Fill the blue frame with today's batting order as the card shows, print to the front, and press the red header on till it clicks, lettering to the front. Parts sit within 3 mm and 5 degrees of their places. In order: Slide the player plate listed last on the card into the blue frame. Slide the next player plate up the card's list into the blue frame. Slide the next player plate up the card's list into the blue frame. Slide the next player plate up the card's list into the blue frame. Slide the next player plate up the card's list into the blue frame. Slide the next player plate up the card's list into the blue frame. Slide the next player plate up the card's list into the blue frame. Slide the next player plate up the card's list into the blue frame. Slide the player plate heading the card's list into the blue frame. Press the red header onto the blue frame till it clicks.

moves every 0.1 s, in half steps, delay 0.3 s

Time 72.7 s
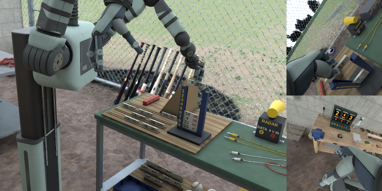C521 R492539409545588483416534457081t513490603i518589604m503590605r489590602e448490490 L578612597500600500432500426004t513469605i518453606m503453605r490454602e512514584

L499512498503492507500
L499516498503492505500
L499514498
L496516502
L496514502
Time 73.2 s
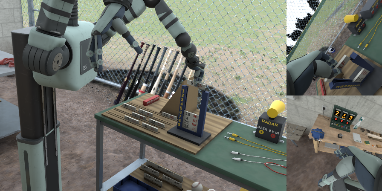C521 R492539409545588483416534457081t513490603i518589604m503590605r489590602e448490490 L577613597498600501434499425004t513469605i518453606m503453605r490454602e513515582

L498514501
L499510498
L499510498498500496500
L497510499496500495500
L496508500496500495500
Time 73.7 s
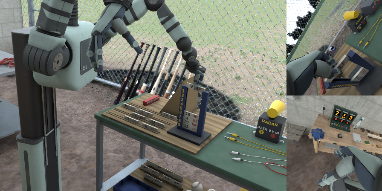C521 R492539409545588483416534457081t513490603i518589604m503590605r489590602e448490490 L578618597497600501436499423004t513469605i518453606m503453605r490454602e515518582

hold
hold
hold
L498512501t500486495i499510496m501503499
L500530500t502478490i499515493m501505498r500503499
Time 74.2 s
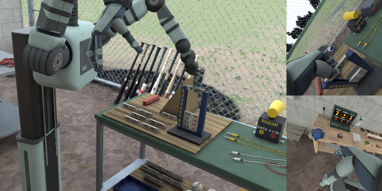C521 R492538409545588483416534457081t513490603i518589604m503590605r489590602e448490490 L578620597500600499436499423004t512469605i518453606m503453605r490454602e516519583

L500548500t502474487i498517491m501506497
L499560498t503473487i497518491m500507497r500504498
L501572497500500500500
L501576497
L499572498
